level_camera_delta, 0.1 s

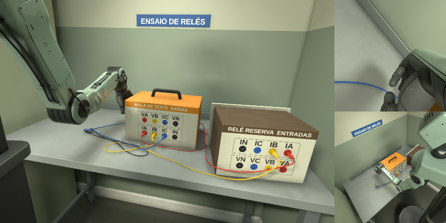R -222 347 1012, 14 99 -2, 3 1 100, 4, tips 22 39 129, 24 74 131, 8 52 90, -14 49 80. Base. Camera 1271, 1 31 95, 100 -4 0

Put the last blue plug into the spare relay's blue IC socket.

R513521524502492497501t500499500i500500500m500500500r500500500 B500500500
